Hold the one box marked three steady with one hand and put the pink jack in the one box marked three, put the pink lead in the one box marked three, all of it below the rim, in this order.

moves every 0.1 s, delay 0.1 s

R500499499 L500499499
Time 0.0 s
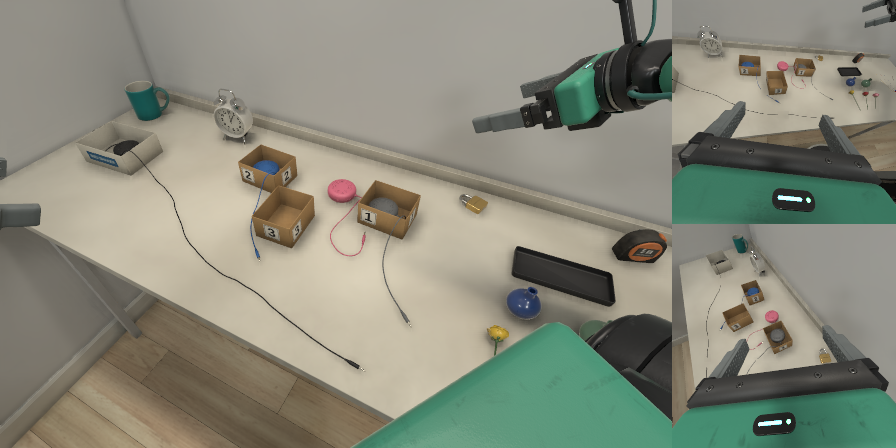C545 R560561368450557565575490566110e641595293 L417560318558554561574496433110e349582217

hold
R499500499
R497502500499500501500
R495504501497501502500e497502506
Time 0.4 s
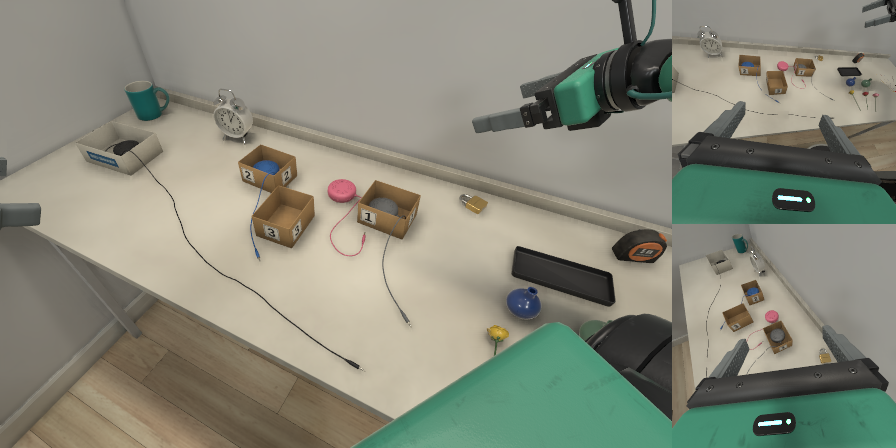C545 R560561368450557565575491566110e641594293 L417560318558554561574496433110e349582217

R493506501496501502500e495503509
R490508502495501502500e495503510
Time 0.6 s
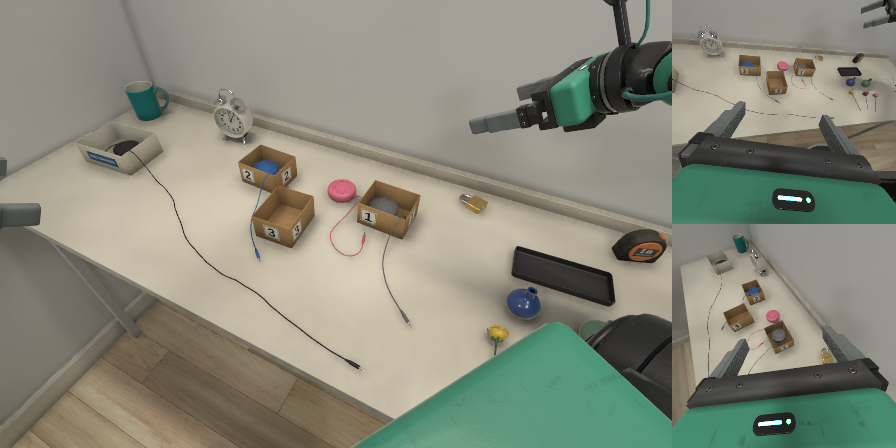C545 R559562368449557564575493566110e640595294 L417560318558554561574496433110e349582217

R487510503494501503500e495502511
R486511503494501503500e494503512
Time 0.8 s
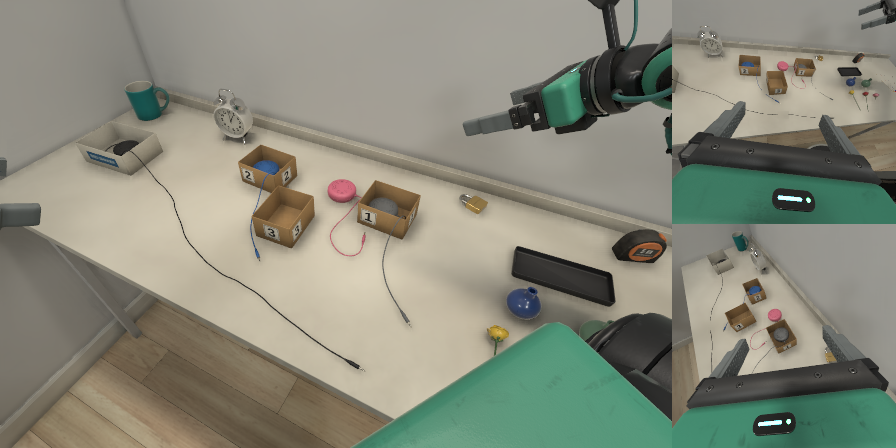C545 R557564369449559562576496565110e639596296 L417560318558554561574496433110e349582217

R484513503493501503500e493504514
R481514503492501503500e491503516
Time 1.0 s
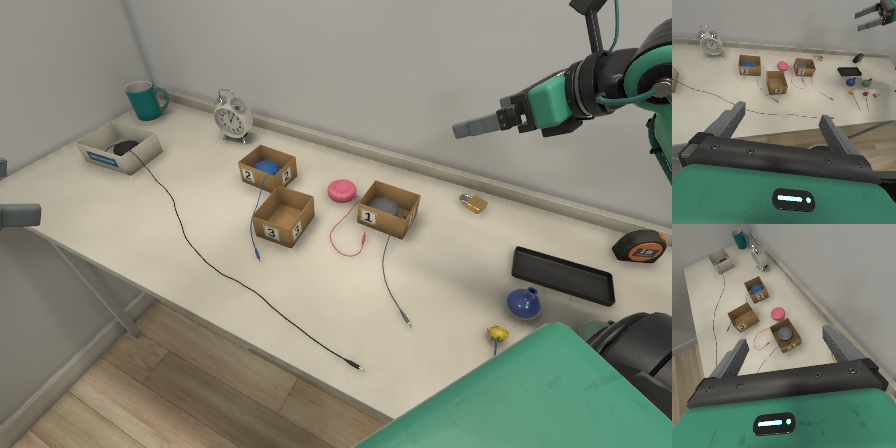C545 R554567370448561560576501565110e638596298 L417560318558554561574496433110e349582217

R479516503491502503500e490502518
R478517503491502503500e489502518
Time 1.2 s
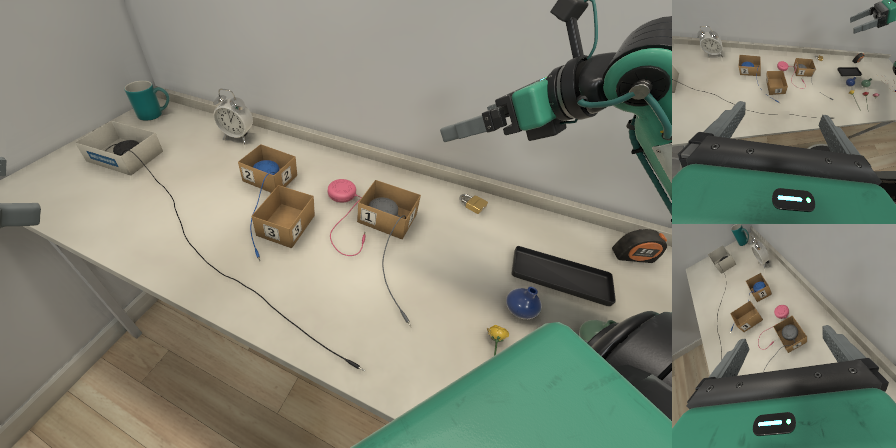C545 R550570371447563557576507564110e636597301 L417560318558554561574496433110e349582217

R477517502490502502500e489501520
R476517502490503501500e489499521
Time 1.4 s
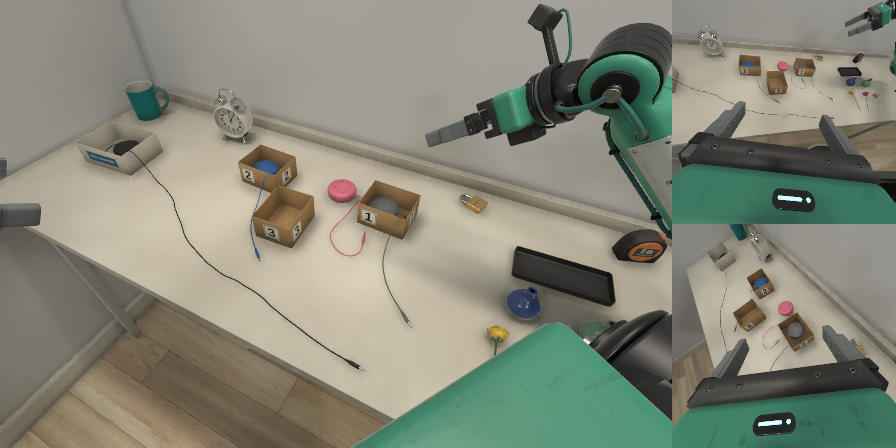C545 R545574372446566553577513562110e634598305 L417560318558554561574496433110e349582217

R475518501490503501500e488498521
R474519500490503500500e487498522
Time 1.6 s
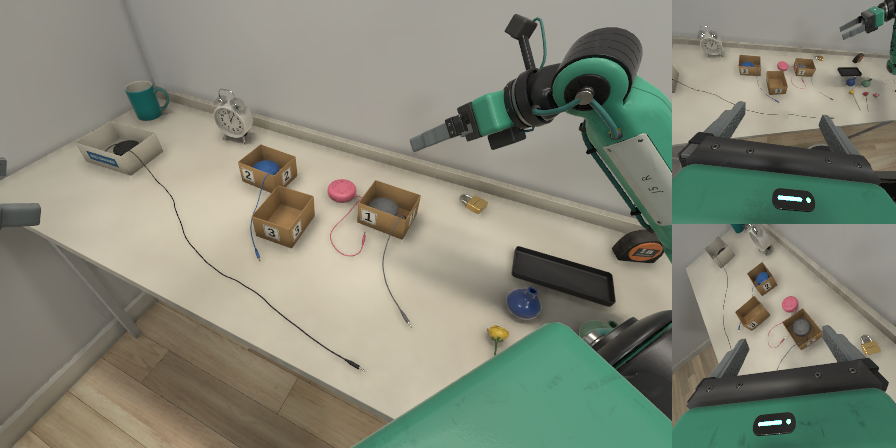C545 R540577372447569549578518560110e631598309 L417560318558554561574496433110e349582217

R474519500490504499500e486496523
R475518499491505498500e487494523
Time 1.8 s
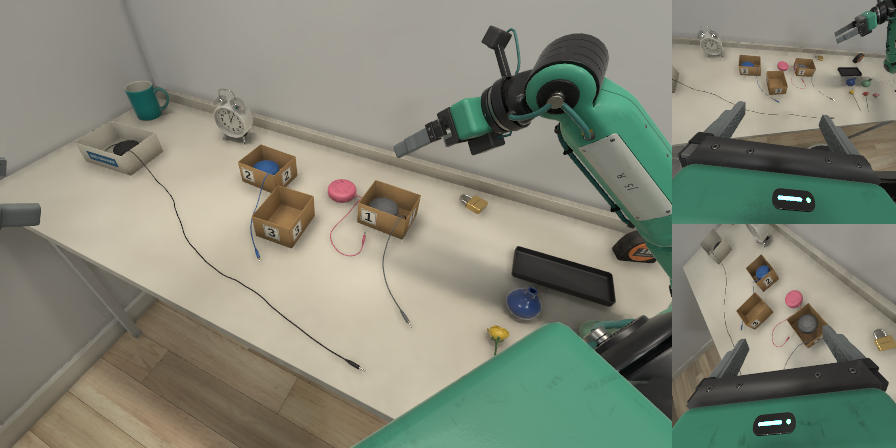C545 R534582373448573545580522556110e629597314 L417560318558554561574496433110e349582217

R477518498491505497500e487493522
R479519498492505497500e487492521
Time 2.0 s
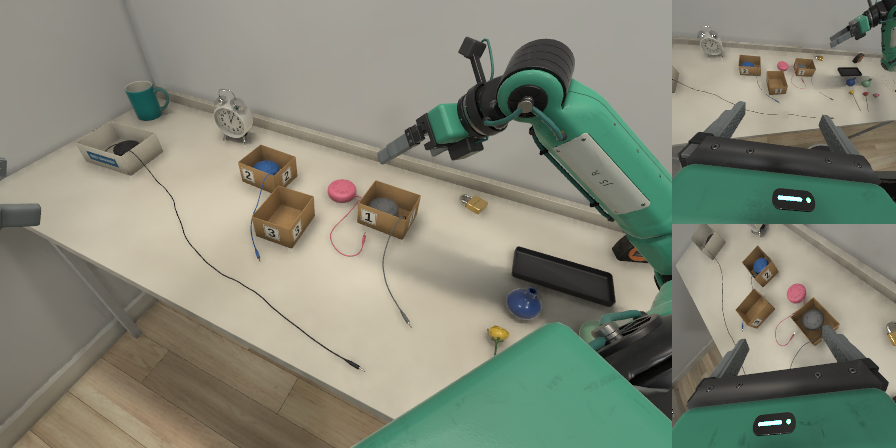C545 R529586373451576542582525552110e626596318 L417560318558554561574496433110e349582217

R480518498493506496500e488490520
R483518498493506495500e488489520
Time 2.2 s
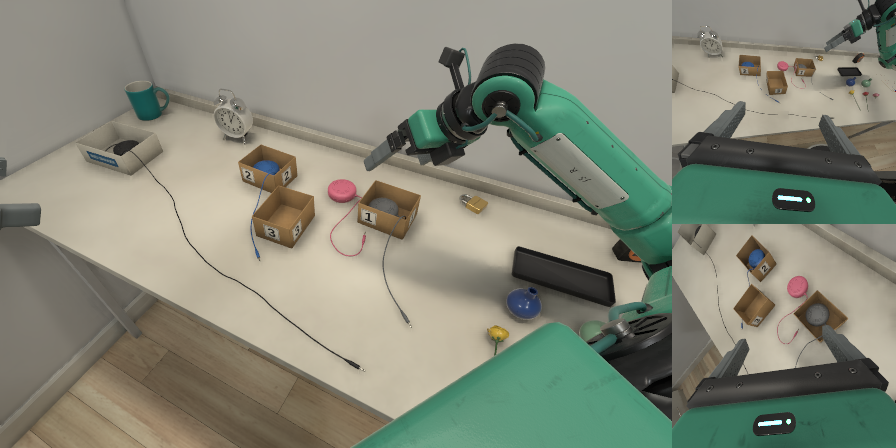C545 R524590373454580539584525547110e623594323 L417560318558554561574496433110e349582217

R486517498494507495500e489488518
R489517498495507495500e490488516
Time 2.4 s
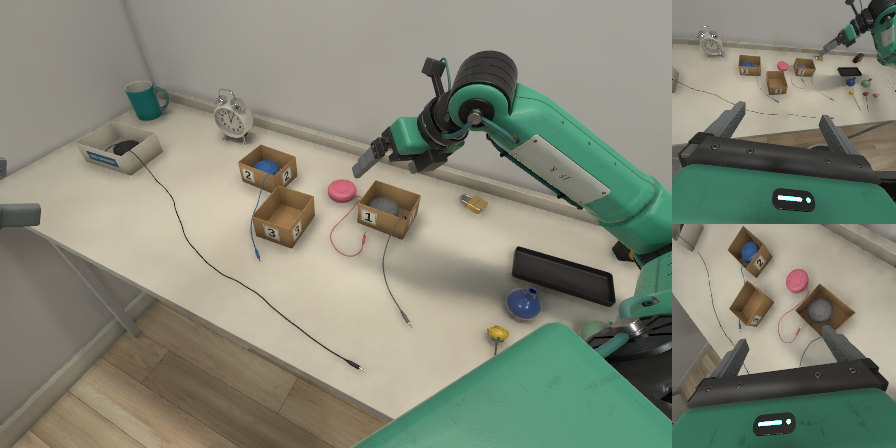C545 R520594372459584537587524542110e621592327 L417560318558554561574496433110e349582217

R491516499496508494500e490486516
R494515500497508493500e490485516
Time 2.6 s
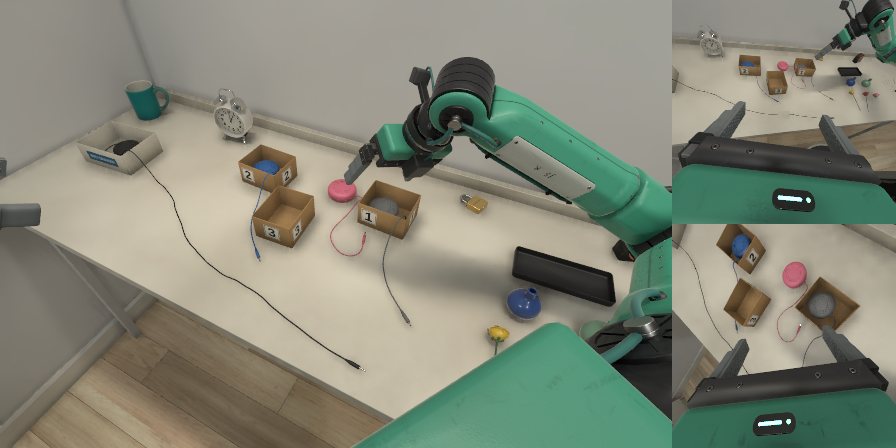C545 R517598372464586535590523536110e619589330 L417560318558554561574496433110e349582217

R496514500498508493500e492487514
R499513500498507494500e494487511
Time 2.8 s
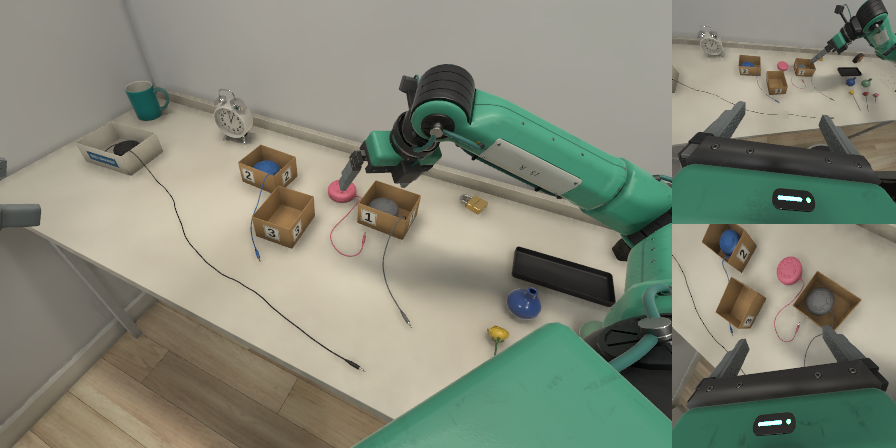C545 R516601372471589535593519530110e617586333 L417560318558554561574496433110e349582216

R501512501499507495500e494487509
R503510502500508495500e493487509
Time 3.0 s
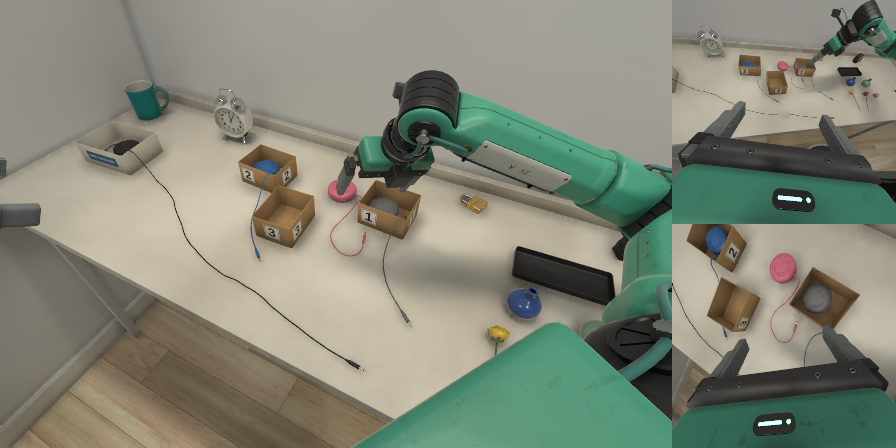C545 R515604372477591536596515525110e615583336 L417560318558554561574496433110e349582216

R503509502500507495500e493487509
R504508502500506495500e496489507
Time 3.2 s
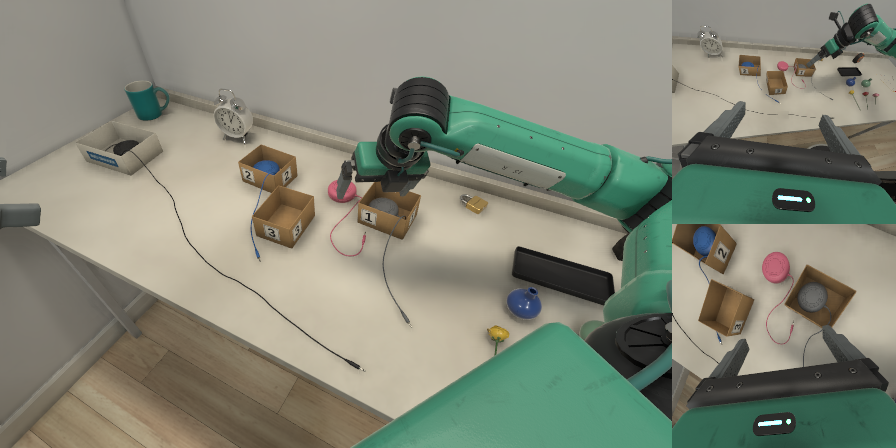C545 R516607373482591537597511520110e614580337 L417560318558554561574496433110e349582216

R504506502500506496500e496491506
R505505501501505496500e496492505
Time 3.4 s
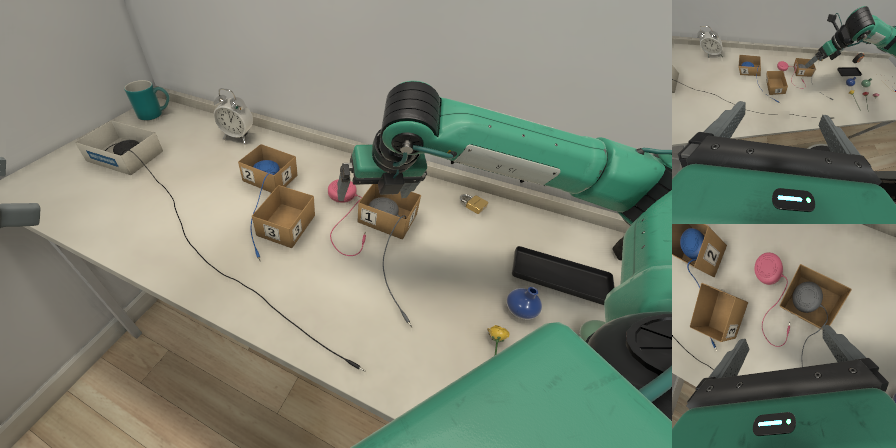C545 R516608374487592537599507515110e614577339 L417559318558554561574496433110e349582217

R504504501501504497500e497494504
R503503501501503498500e497495503
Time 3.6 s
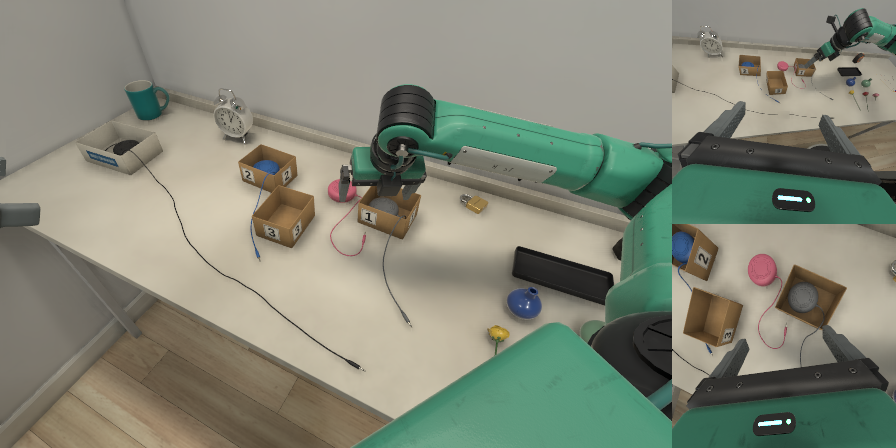C545 R517610374492592538599504511110e613575340 L417559318558554561574496433110e349582216

R503502500500502498500
R502500499500502499500
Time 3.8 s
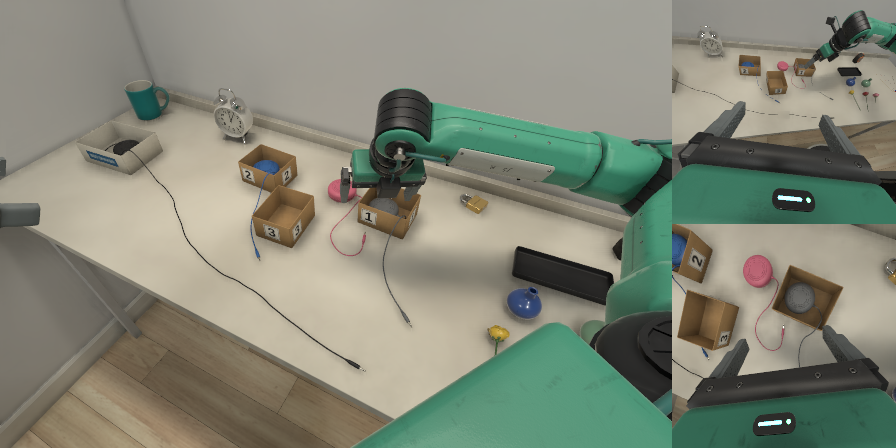C545 R518611375494592539600503509110e613574340 L417559318558554561574496433110e349582217

hold
hold
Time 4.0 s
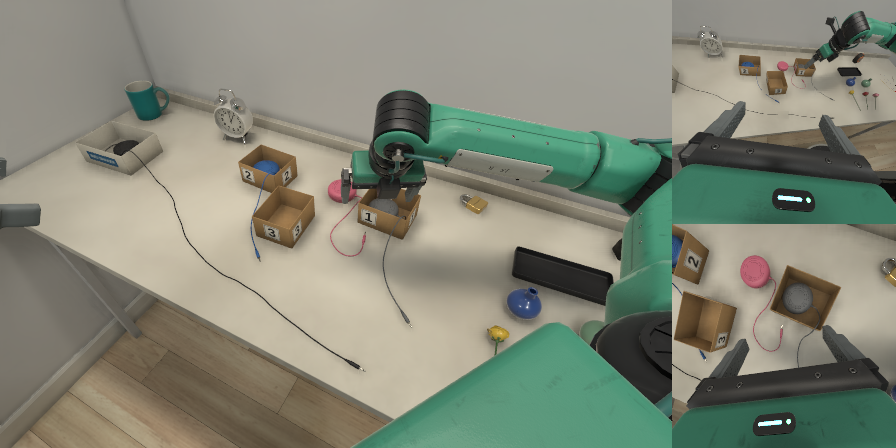C545 R518611375496592539600502508110e613574340 L417560318558554561574496433110e349582216

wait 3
R500498498
hold
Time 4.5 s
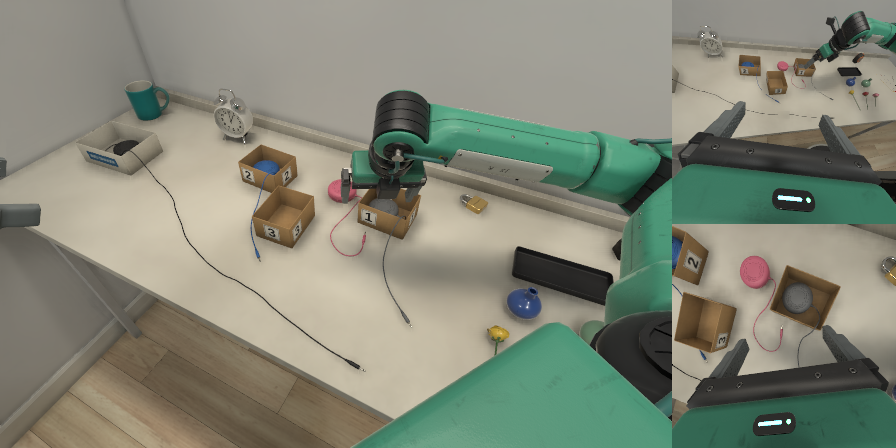C545 R518611375496592539600502507110e612574340 L417560318558554561574496433110e349582216

hold
hold
R500502499500501500491 L508507507500499500500
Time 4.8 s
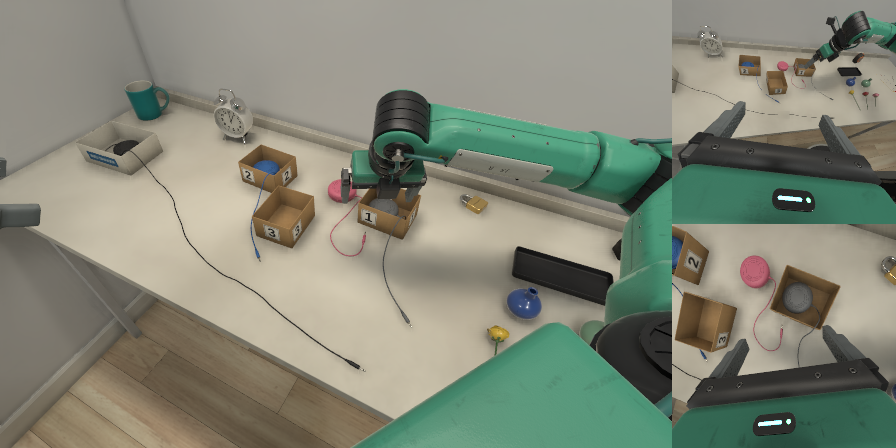C545 R518611375496592539600502507110e612574340 L417560318558554561574496433110e349582216

R499506499500502500476 L516515516500497501500
R498509500500503500500 L525522526499496501500
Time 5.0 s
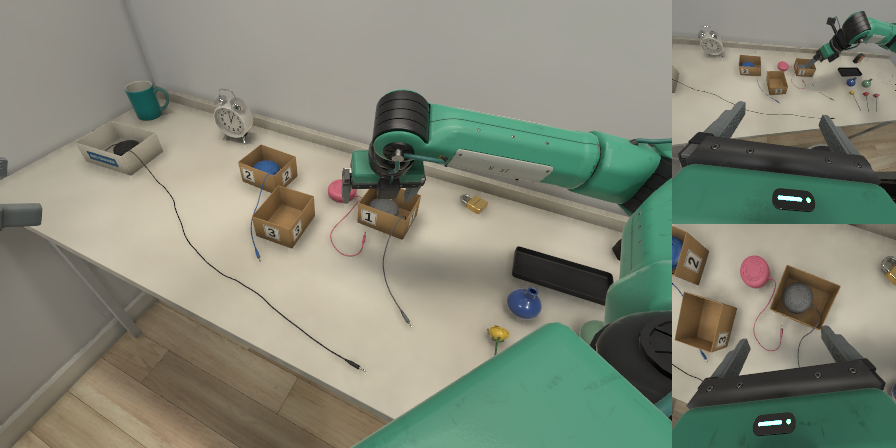C545 R518611375496592539600502507101e612574341 L418561319558554562575496434110e350582218

R497511500501504500479 L530527532499495502500
R496512500501504500500 L533530535499495502500
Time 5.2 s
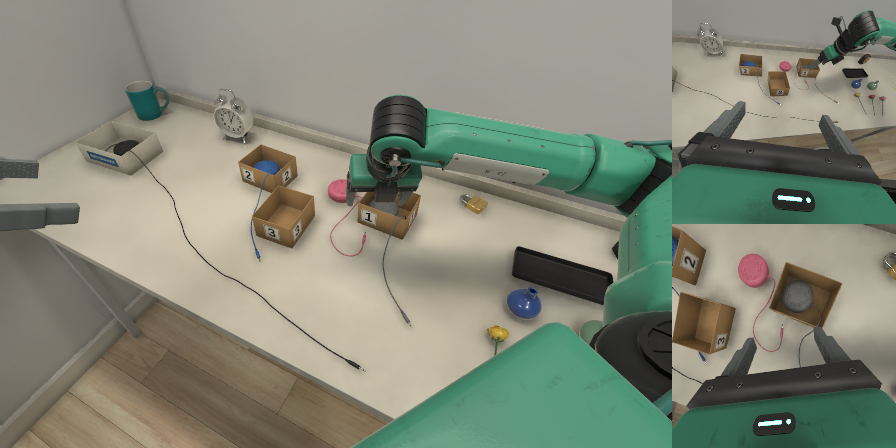C545 R518613375496592539600502505086e612575341 L423565324555555563577496436110e351584223

R495514499500505501481 L533530535499494502500
R495514499500505501500 L532529534499494502500
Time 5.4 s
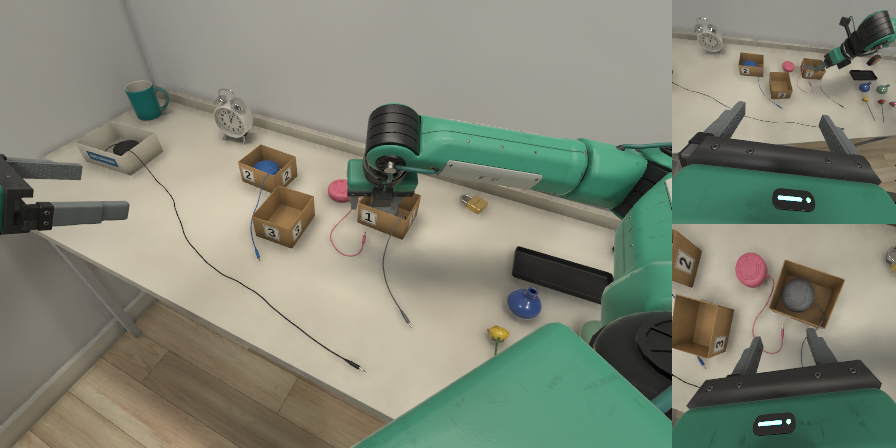C545 R517616375498592540600502502065e610577341 L430572332552556564579496439110e354587231

R496514499500505500486 L532529534499494502500
R497511499500505500500 L532530534499494501500
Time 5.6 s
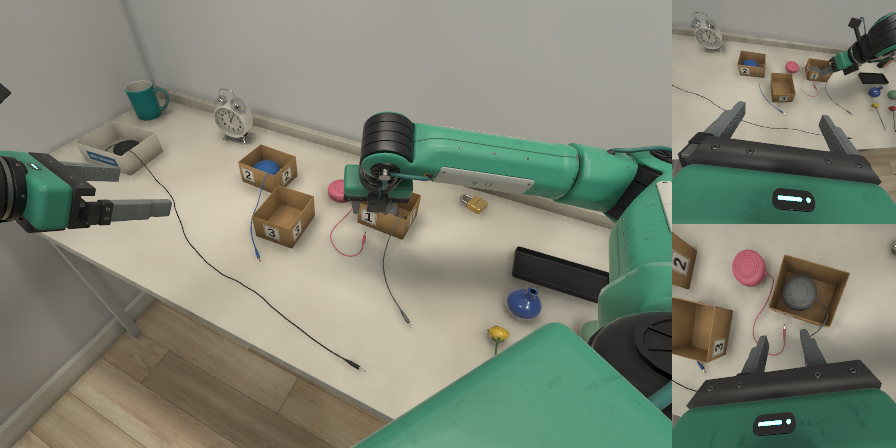C545 R516619375499592539600502498046e609579342 L436578339549557566581497442110e359589239

R497510498500504500493 L532530535499494501500
R498507499501503500500 L532530535498494502500
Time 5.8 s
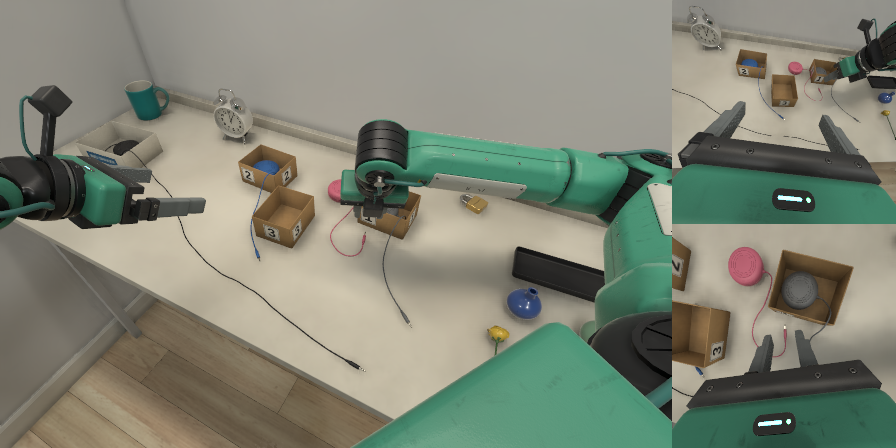C545 R515622374500592539600502494033e607580342 L443585347546559567584497445110e364592247

R498505499 L532531534498494502500
R499502499500501501500 L531533532499494502500
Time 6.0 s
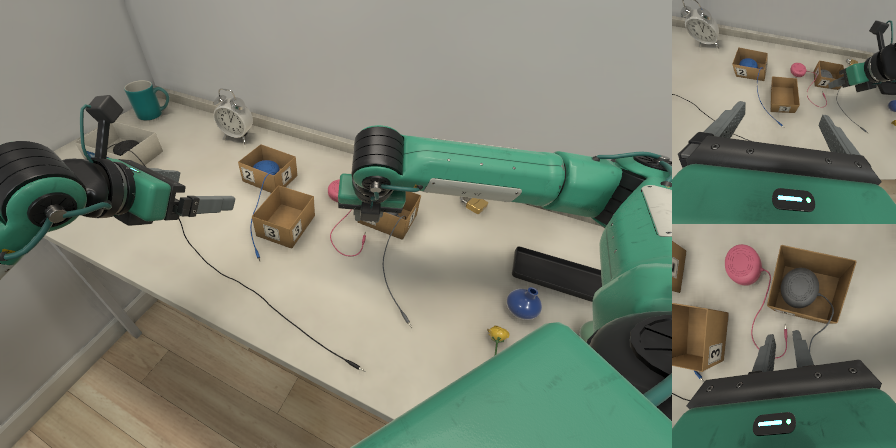C545 R515624374501592540600502492026e607581342 L450591354542560568586498449110e370595254

L529536531499494502500
L526540528499494502500
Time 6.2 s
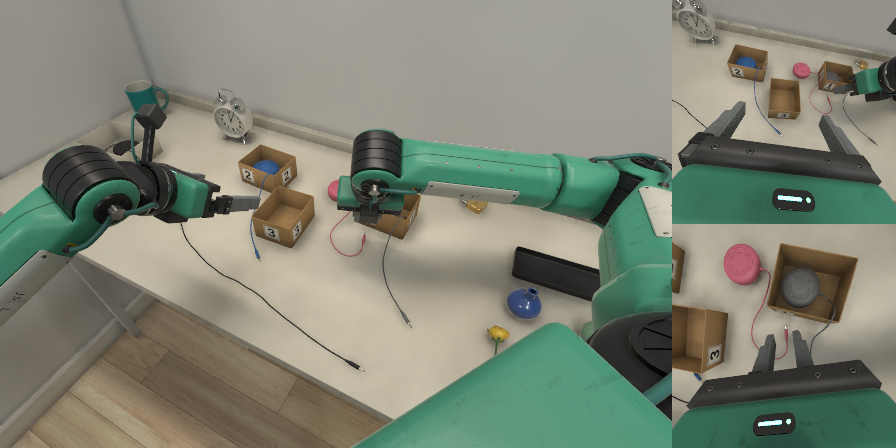C545 R514625374501592540600503491026e606582342 L456598362539562569588498452110e376598260

L523541525499495501500
L517537520499495501500
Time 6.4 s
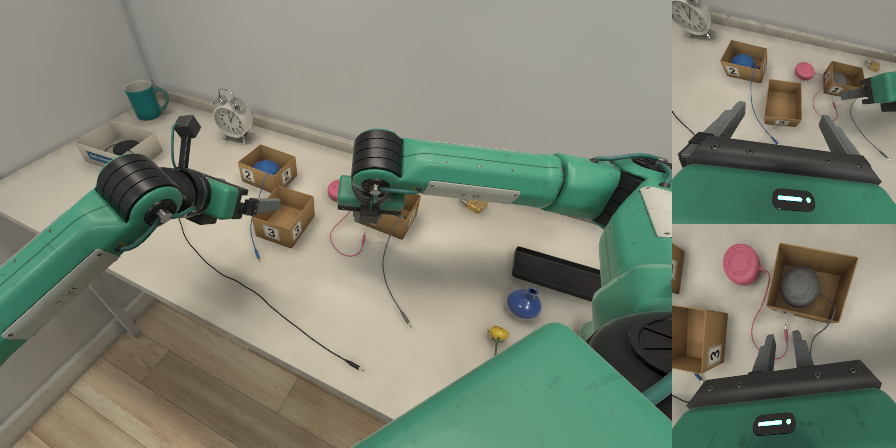C545 R514625374501592539600503491026e606582342 L462607368535563569590499456110e383601265

L511529513499496501500
L505516506
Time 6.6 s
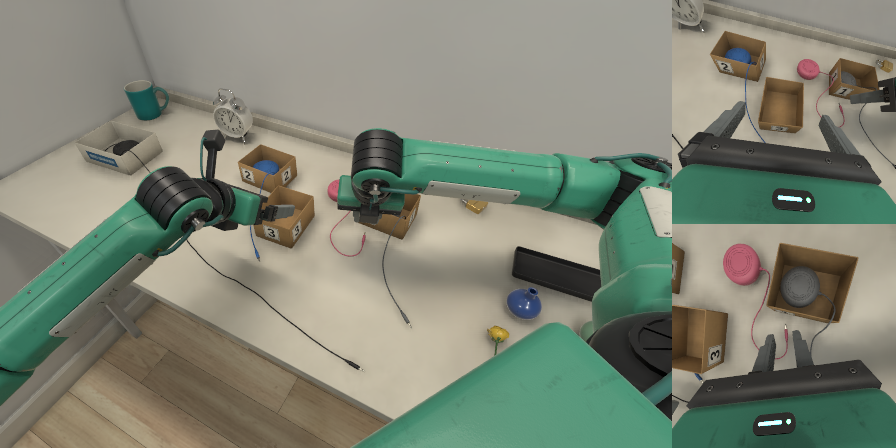C546 R514625374501592539600503491026e606582342 L466615373532564570591500458110e389605268

hold
hold
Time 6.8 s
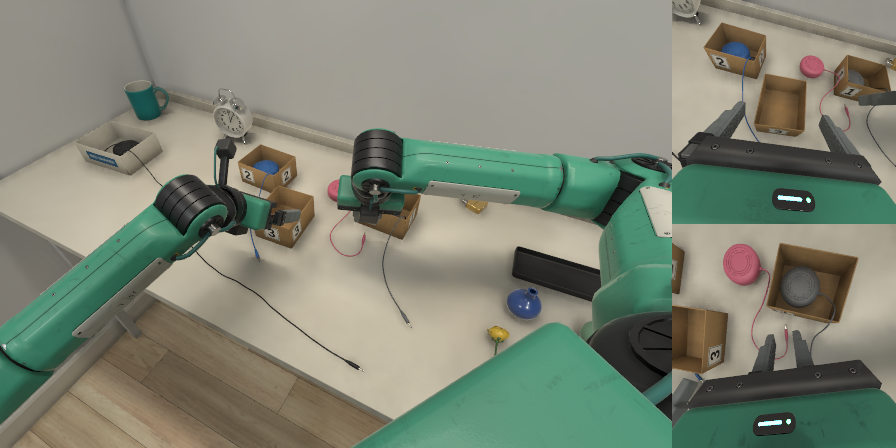C546 R514625374501592539600503491026e606582342 L467619374531564570592500460110e391606268

hold
hold
hold
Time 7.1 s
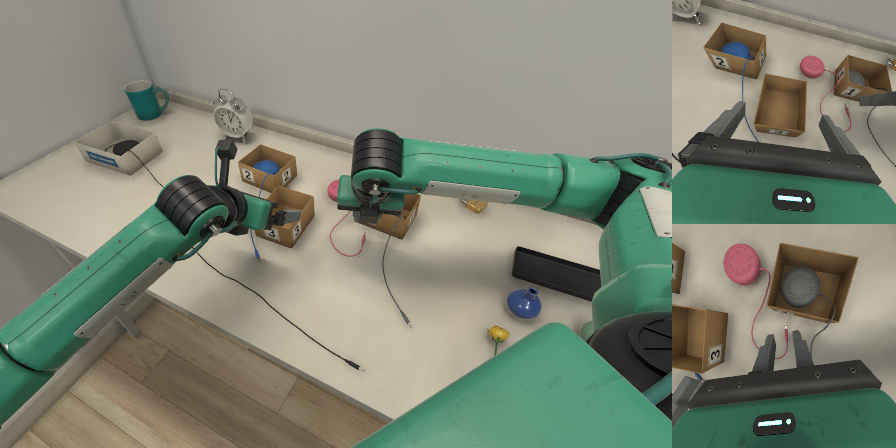C545 R514625374500592539600503491026e606582342 L467619375531564570592500460110e391606268

L499498498
hold
L499498498
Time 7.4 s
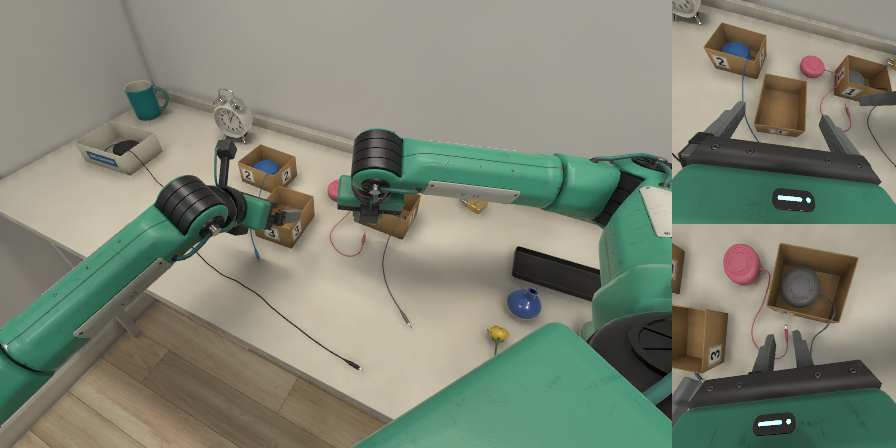C545 R514625374500592539600503491026e606582342 L467619374531564570592500460110e391606268

hold
hold
R499507500e498500501 L500509500
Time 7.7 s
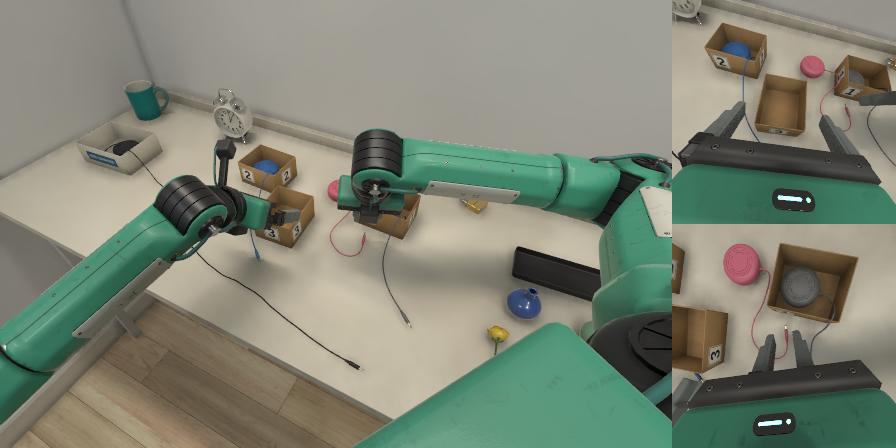C545 R514625374500592539600503491026e606582342 L467619374531564570592500460110e391606268

R499516501500500499496 L500520501501500500494
R500523502 L501526501
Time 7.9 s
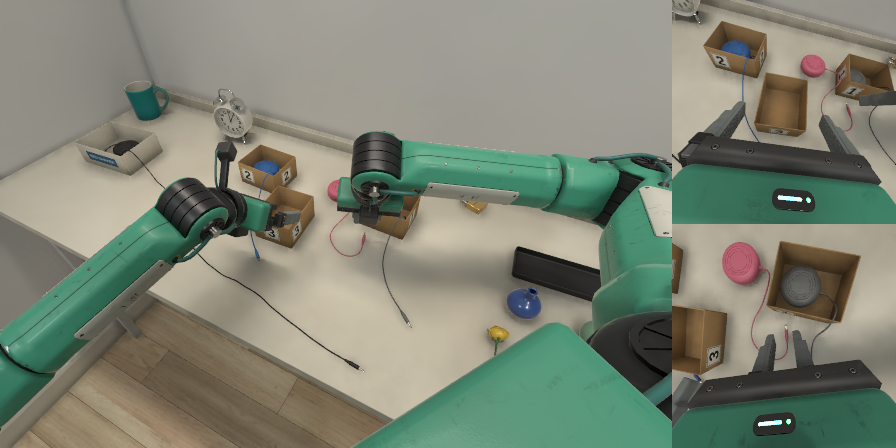C545 R514627375501592540600503491026e606582342 L467622375531564570592500460110e391607268

R500526502 L501524501500500500495
R500523502 L501521501
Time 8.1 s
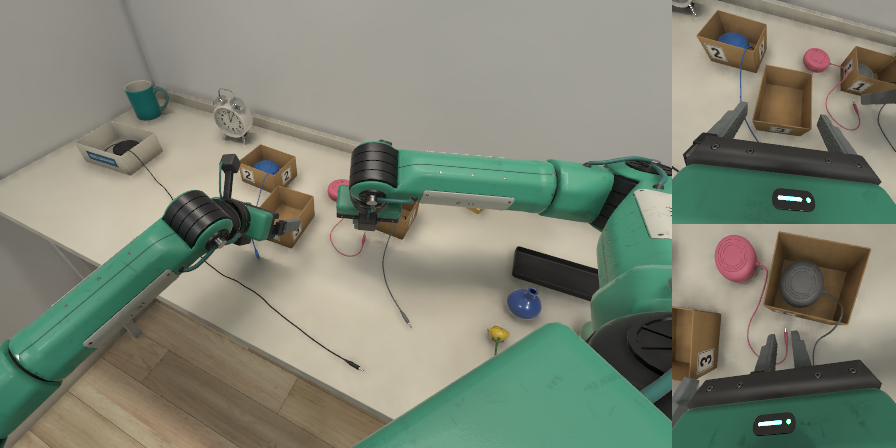C545 R514632375501592539600502491022e606583342 L467627375531564571592500460099e392610267

R499518501 L501518501500500500493
R499511499 L500510500
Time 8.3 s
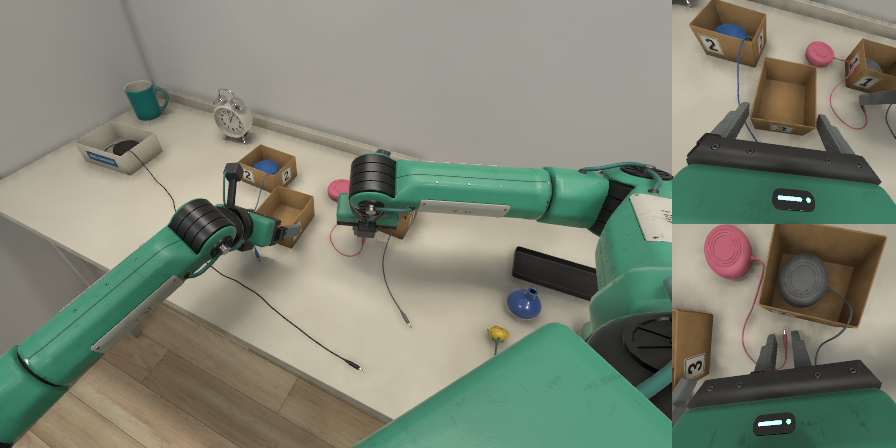C545 R514637376501592539600502491022e606585341 L468632375531564570592500460092e393612266

R500506499
hold
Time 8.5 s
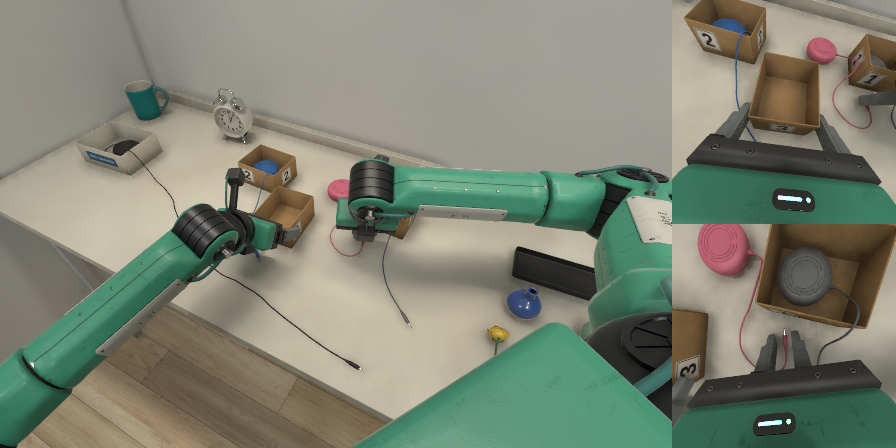C546 R514639376501592539600502491022e606586341 L468634376531564570592500460092e394613265

L500499499
hold
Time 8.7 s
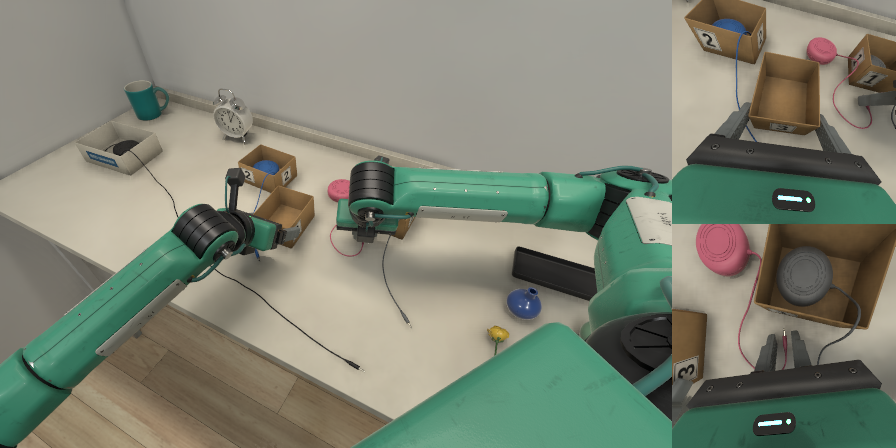C545 R514640376501592539600502491022e606586341 L468634376531564570592500460092e394613265

R500499498501500500478 L500499499500500500493
hold
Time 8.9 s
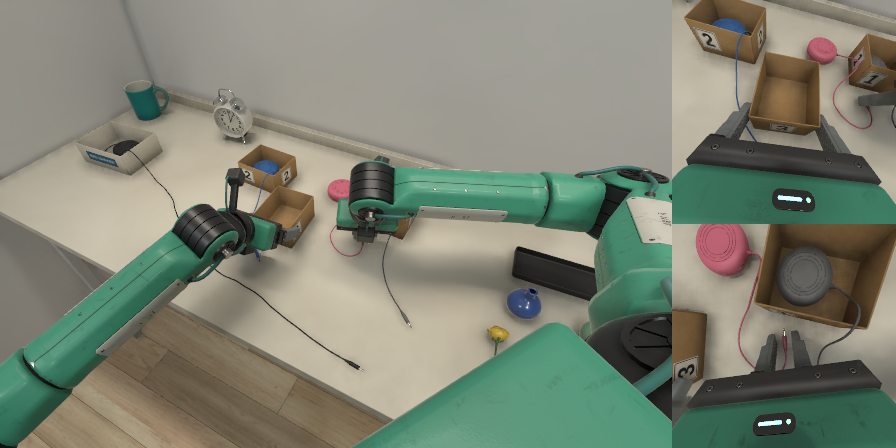C545 R514640376501592539600502491020e606586341 L468634376531564570592500460092e394613265

hold
L500499499500500500494
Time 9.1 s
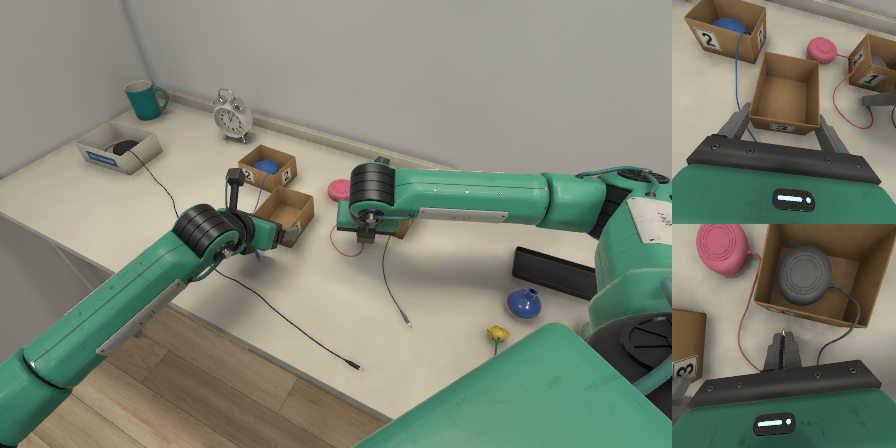C545 R514640376501592540600503491005e606586341 L468634376530564570592500460089e394613265

hold
hold
R498486501499500501500
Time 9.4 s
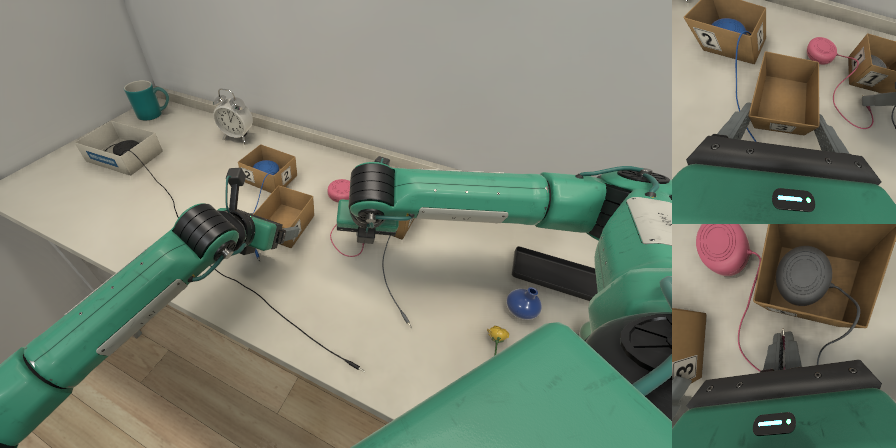C545 R514640376501592540600503491005e606586341 L468634376530564570592500460088e394613266

R495473502498499501500
R489461505497497502500
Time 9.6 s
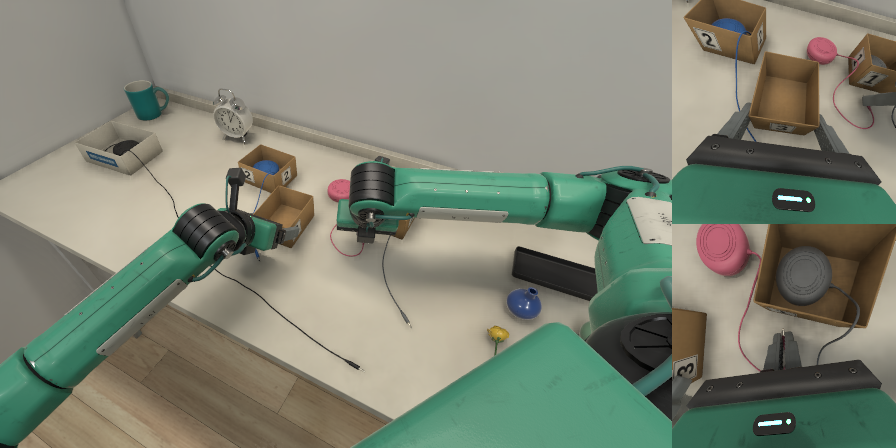C545 R514638376501592540600503491005e606586341 L468634376530564570592500460088e394613265

R481458508496496503500
R469464513496497504500e473492518
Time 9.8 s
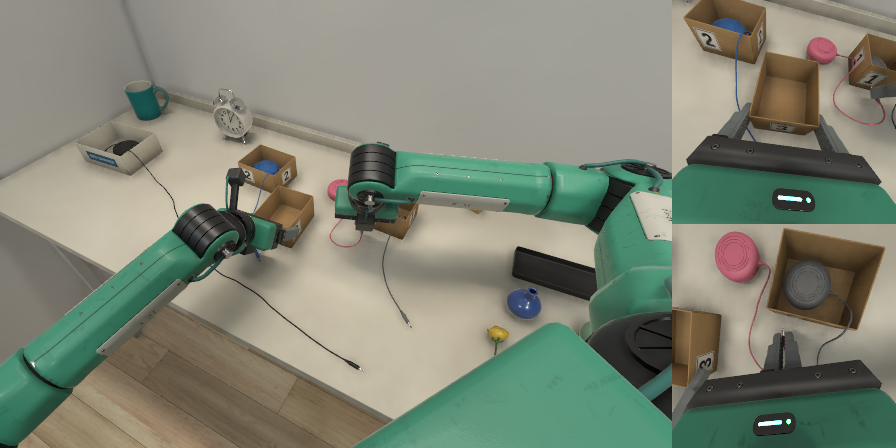C545 R512631377499593538600504493005e605584342 L468634376530564570592500460088e394613266

R459475515496497503500
R452485517496496503500
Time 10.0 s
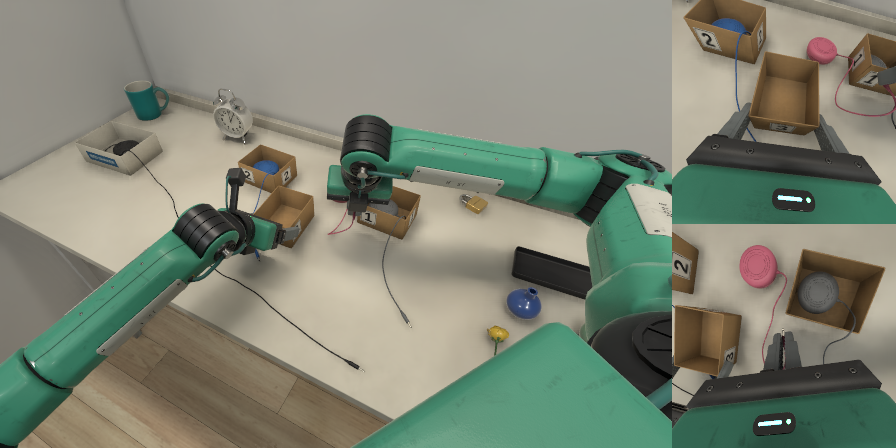C545 R506623380496594534600507495005e600582346 L468634376530564570592500460088e394613266

R451491517496496503500
R451494518497497503500
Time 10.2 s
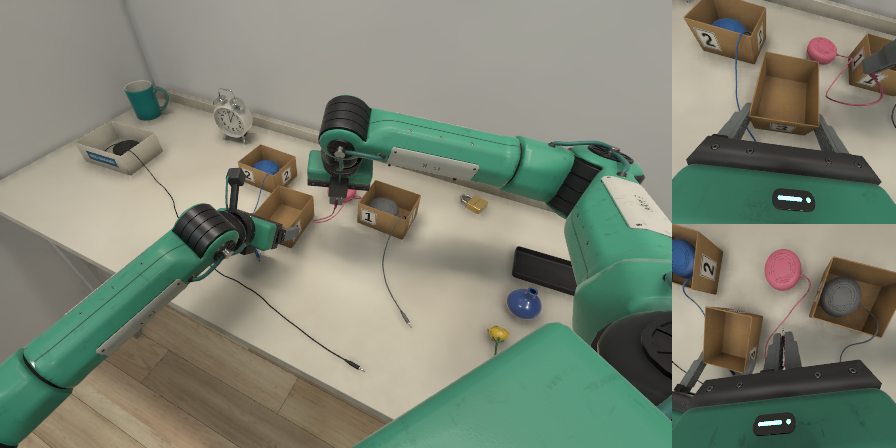C545 R496620383493595531600508498005e591582350 L468634376531564570592500460088e394613266

R451496517498497503500
R454500515498497503500
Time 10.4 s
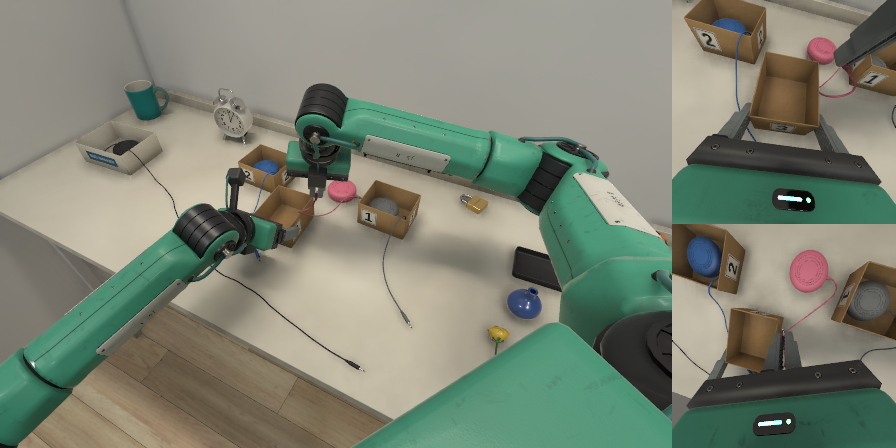C546 R486618387491596528600510500005e581583353 L468634376530564570592500460088e394613265

R460506513498498503500
R475516509499499502500
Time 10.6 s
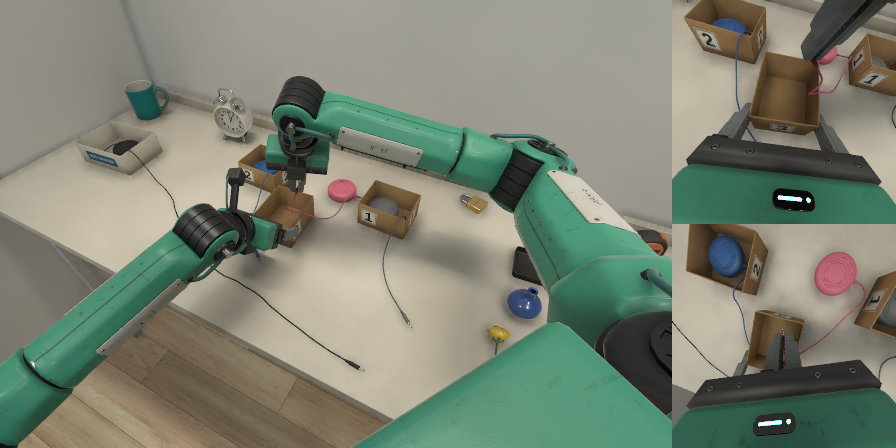C546 R476618390488596525599512502005e572584355 L468634376530564570592500460088e394613265

R488525504500499501500
R496531501
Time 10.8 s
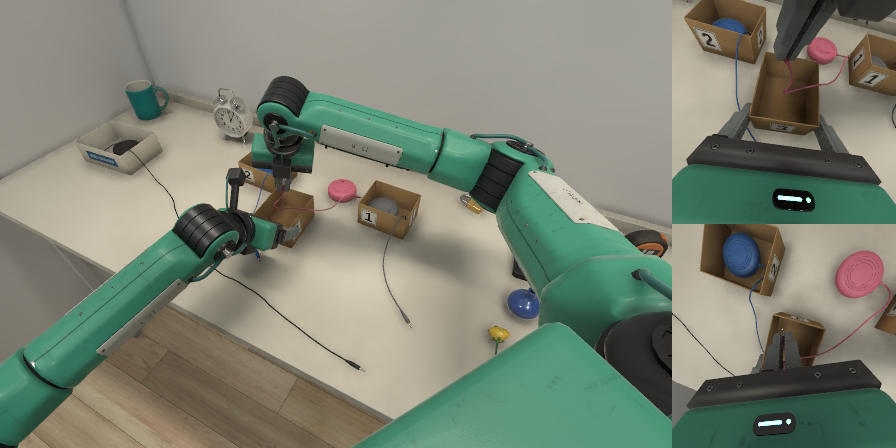C546 R470621393487596524599513503005e567585356 L468634376531564570592500460088e394613265

R498531500
R499529499
